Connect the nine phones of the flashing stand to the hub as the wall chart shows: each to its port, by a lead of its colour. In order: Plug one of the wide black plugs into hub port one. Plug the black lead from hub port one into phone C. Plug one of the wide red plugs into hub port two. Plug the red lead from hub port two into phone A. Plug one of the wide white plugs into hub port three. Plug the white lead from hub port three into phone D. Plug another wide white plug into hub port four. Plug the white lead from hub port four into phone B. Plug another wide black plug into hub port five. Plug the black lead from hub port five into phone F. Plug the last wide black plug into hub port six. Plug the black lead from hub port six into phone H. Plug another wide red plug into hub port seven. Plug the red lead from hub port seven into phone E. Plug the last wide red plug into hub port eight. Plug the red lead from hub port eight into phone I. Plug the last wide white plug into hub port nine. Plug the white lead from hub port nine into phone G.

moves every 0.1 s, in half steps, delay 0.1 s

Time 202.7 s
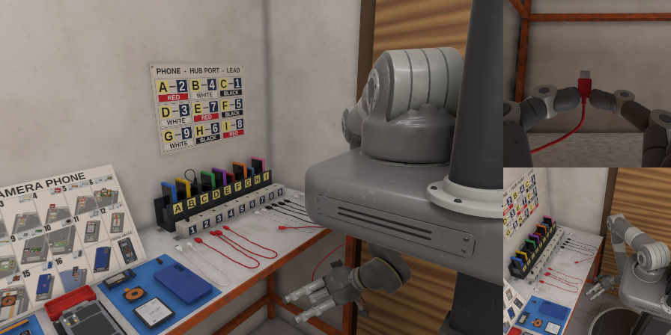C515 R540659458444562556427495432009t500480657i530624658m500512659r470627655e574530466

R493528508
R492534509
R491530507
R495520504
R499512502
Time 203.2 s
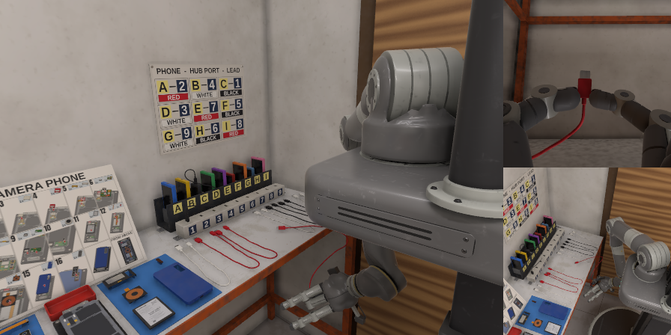C515 R539666459444561556427495432009t500480657i530624658m500512659r470627655e573536465

hold
R500500500
hold
hold
hold
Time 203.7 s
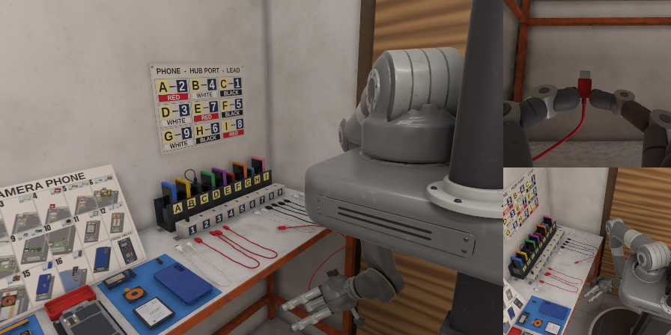C515 R538668459444562556427495432009t500480657i530624658m500512659r470627655e572537465

hold
hold
hold
hold
hold
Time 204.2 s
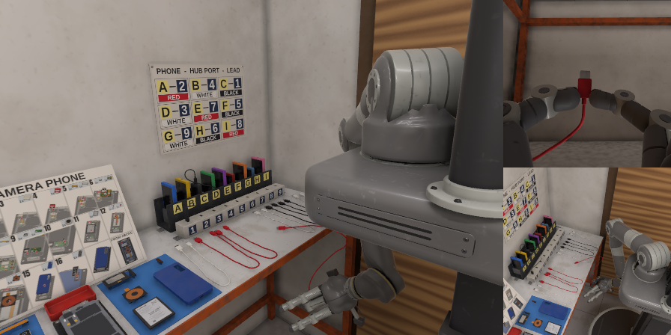C515 R538668460444562556427495432009t500480657i530624658m500512659r470627655e572537465

hold
hold
hold
hold
hold
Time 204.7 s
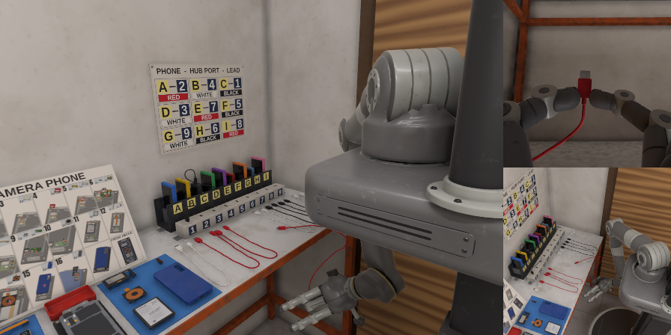C515 R538668460444562556427495432009t500480657i530624658m500512659r470627655e572537465

hold
hold
hold
hold
hold
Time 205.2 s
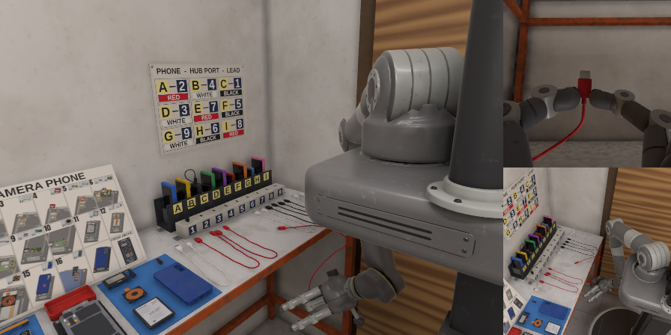C515 R538668460444562556427495432009t500480657i530624658m500512659r470627655e572537465

hold
R501488498
R501476498
R504464498
R505454496
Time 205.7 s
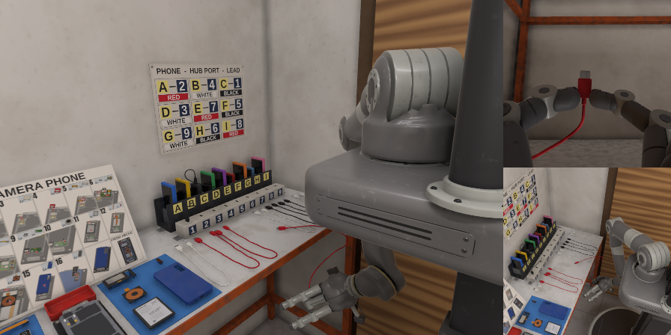C515 R539665459444562556427496432009t500480657i530624658m500512659r470627655e572534465

R505448496
R503448495
R503448495
R505448496
R505448496
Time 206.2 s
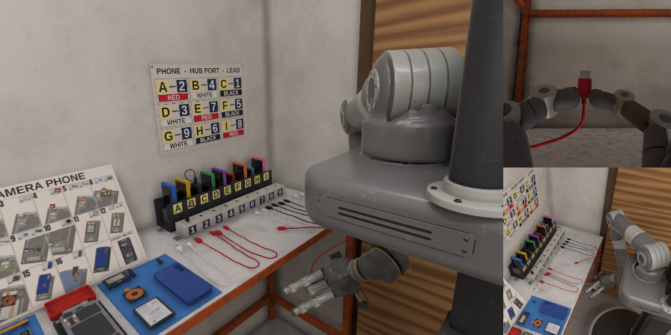C515 R540651458445562556427496432009t500480657i530624658m500512659r470627655e574523468

R502450497
R502462497
R504474498
hold
R500496500
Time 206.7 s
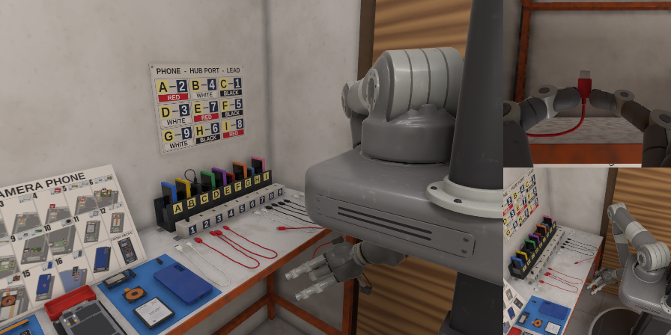C515 R541639457445562556427496432009t500480657i530624658m500512659r470627655e575512470

hold
hold
hold
R500490500e505492499
R500472500e505474499
R500460500e500460500
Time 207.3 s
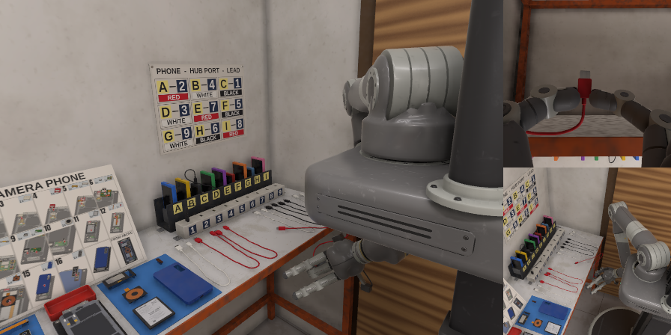C515 R541637457444562556427496432009t500480657i530624658m500512659r470627655e576511470

R500456500e498456499
R500458500e498460499
R500470500e501472498
R500488500e498490499
hold
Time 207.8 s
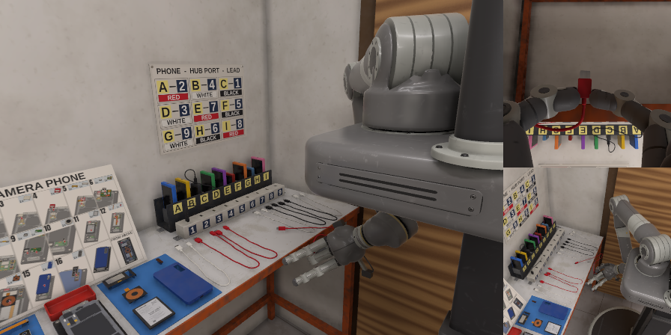C515 R541627457444562556427496432009t500480657i530624658m500512659r470627655e576500470

hold
hold
hold
R500488500
R500474500
R500456500
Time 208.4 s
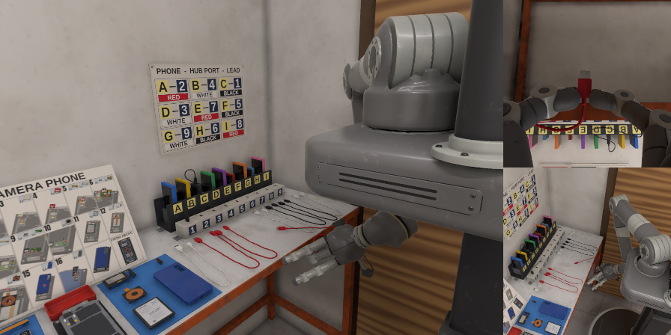C515 R541626457444562556427495432009t500480657i530624658m500512659r470627655e575499470

R500438500
R497430501498502499500
R493430503493504496500
R490438505485506493500
R489452507482510491500
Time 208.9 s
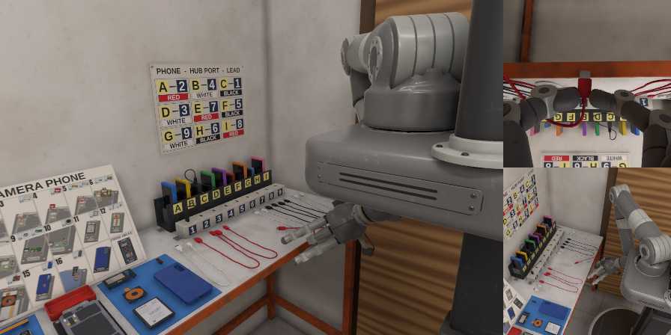C515 R541609457447564555426495433009t500480657i530624658m500512659r470627655e572480470

R485464510478512487500
R482472510473514484500
R482474510471516482500
R483474509474518482500
R483474509475518480500
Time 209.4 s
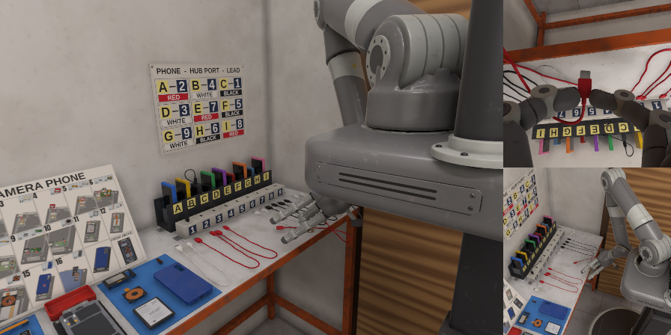C515 R537600459462581544417491445009t500480657i530624658m500512659r470627655e551451462

R482476510473518479500
R481474512473518479500
R481472512475518480500
R479464515480514483500
R473454519485510486500
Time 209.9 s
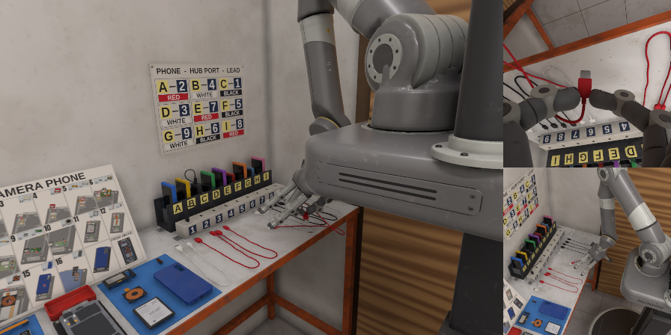C515 R533593462484595527408495462009t500480657i530624658m500512659r470627655e536429444

R468440523492504490500
R466428526497500493500
R464420529501496498500
R462416528502492501500
R459414529503492502500
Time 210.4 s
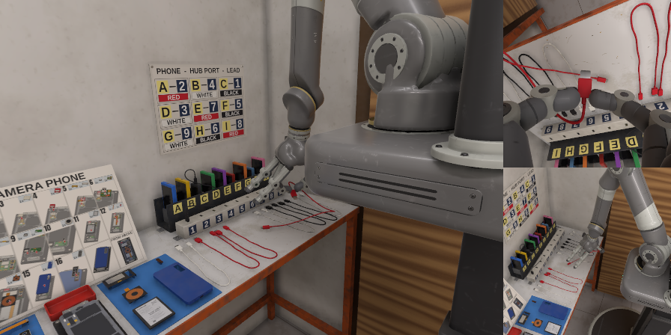C515 R524575467492597522406500465009t500480657i530624658m500512659r470627655e538413427

R458414531503492502500
R456414530502492501500
R455412532502494501500
R455414532503494502500e516478454
R454414531503492502500
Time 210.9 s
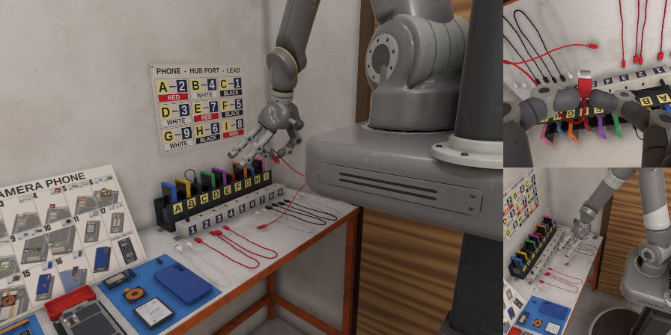C515 R512550476489596524409500458009t500480657i530624658m500512659r470627655e549402411

R453414528503492502500
R459416529502494501500
R461420530502496501500
R462424528502496501500
R466428526500496500500
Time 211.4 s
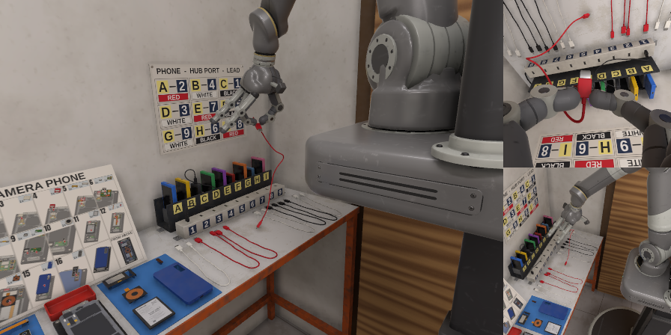C515 R500526484486596526412500452009t500480657i530624658m500512659r470627655e551398401

R468430525500496500500
R471432525
R472434523500498500500
R475440522499498502500
R480452518
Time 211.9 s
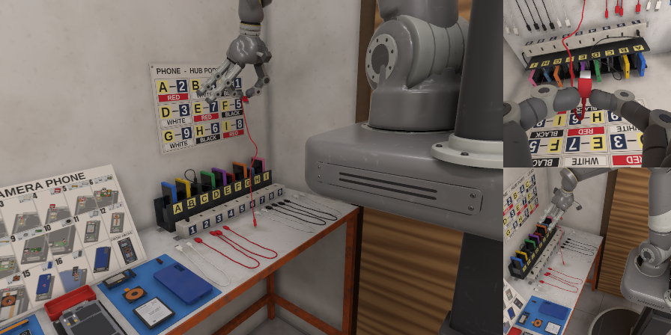C515 R491507491485595526414500449009t500480657i530624658m500512659r470627655e551398399

R487466513500498500500
R492478509
R495490504
hold
hold
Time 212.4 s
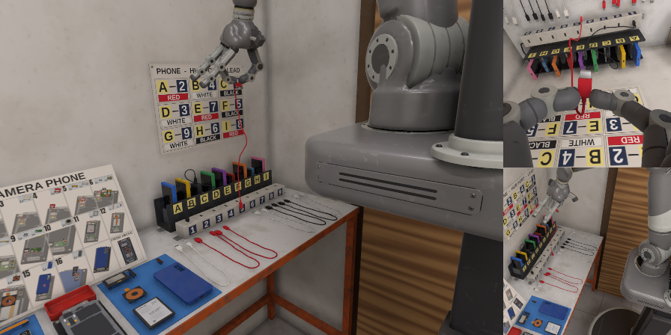C515 R488498494485596525414500448009t500480657i530624658m500512659r470627655e551398400

hold
R500498500
hold
hold
hold
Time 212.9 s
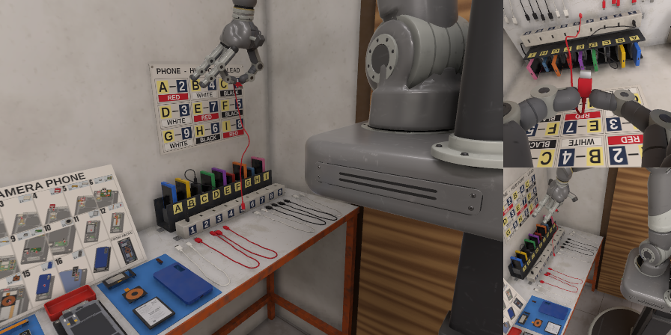C515 R487498494485595525414500448009t500480657i530624658m500512659r470627655e551398400

hold
hold
hold
hold
hold
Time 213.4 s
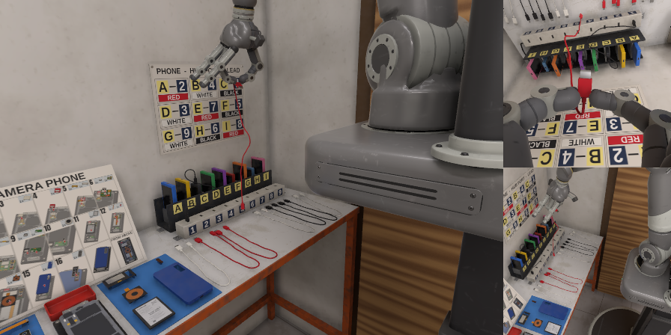C515 R487498494485595525414500448009t500480657i530624658m500512659r470627655e551398400

hold
hold
hold
hold
hold
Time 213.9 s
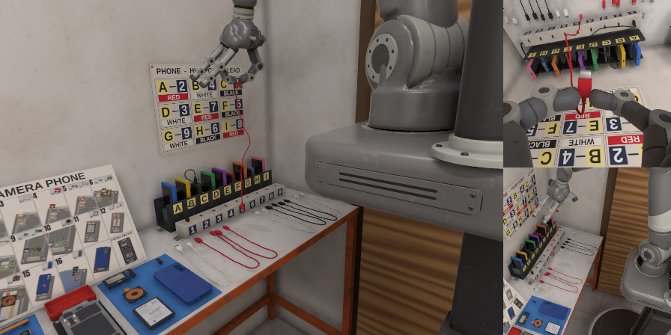C515 R488498494485595525414500448009t500480657i530624658m500512659r470627655e551398400

hold
hold
hold
hold
hold
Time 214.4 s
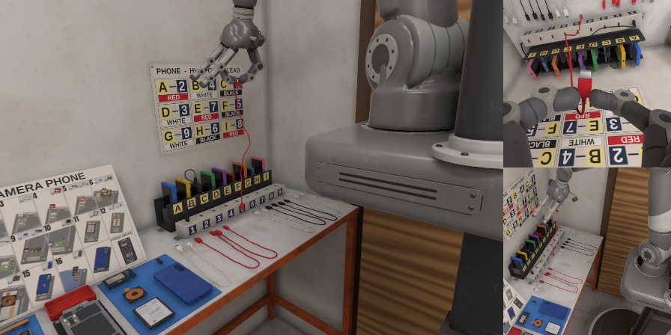C515 R488498494485595525414500448009t500480657i530624658m500512659r470627655e551398400

hold
R500506500
R500514500
R500524500
R500534500
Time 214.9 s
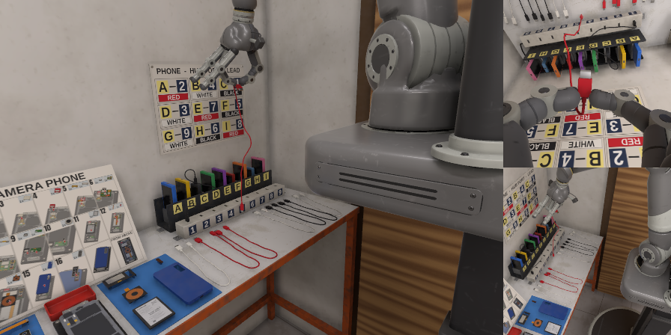C515 R487500494484595525414500448009t500480657i530624658m500512659r470627655e550398400

R501544498
R502550497
R508552495
R512554491498502499500
R521558485
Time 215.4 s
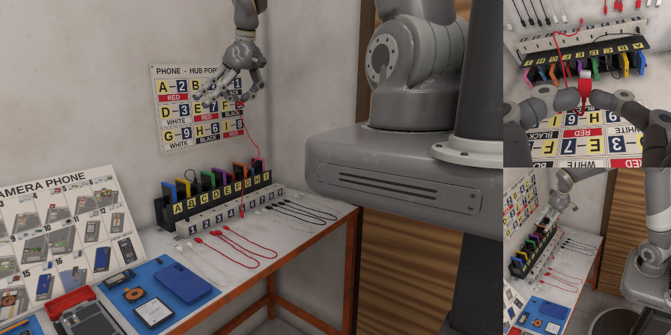C515 R489513493485596525414500449009t500480657i530624658m500512659r470627655e549400404

R526560480498502499500
R532560477497504498500
R536562475497504498500
R537566473495504497500
R538566472495504497500
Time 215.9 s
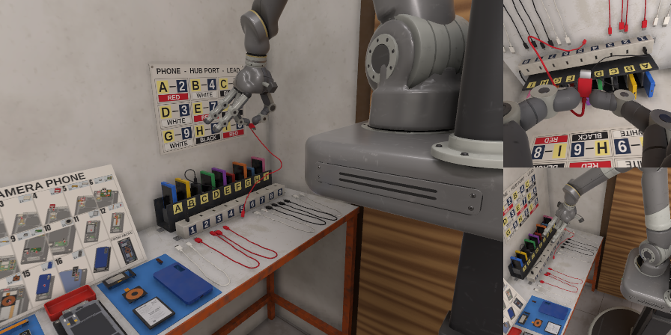C515 R497531487487597522413500451009t500480657i530624658m500512659r470627655e549401408

R542566469495506497500
R546568467493506496500
R547570465493506496500
R548572466493508496500
R548572466495508497500
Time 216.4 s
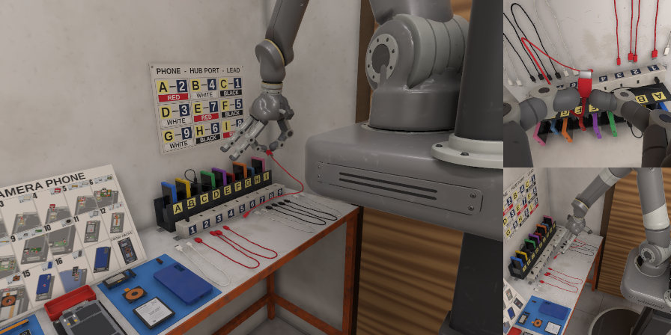C515 R509551478492598517410500457009t500480657i530624658m500512659r470627655e548404414

R547572465495506497500
R547574465494506499500
R546574467494508499500
R546576467497510498500
R544578466498508499500
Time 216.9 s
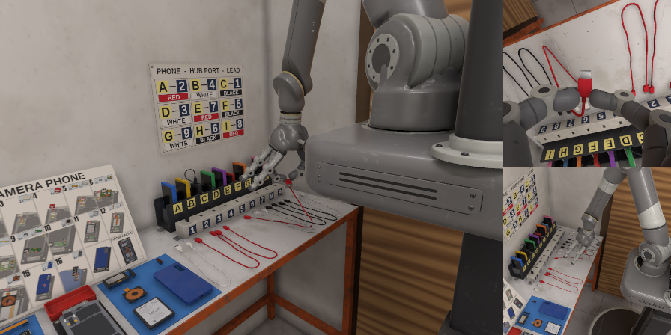C515 R523572468495599512407499464009t500480657i530624658m500512659r470627655e545411426

R540576468501508498500
R538574472503508499500
R533576473506506501500
R529576475512506503500
R523572477514504504500i500504496
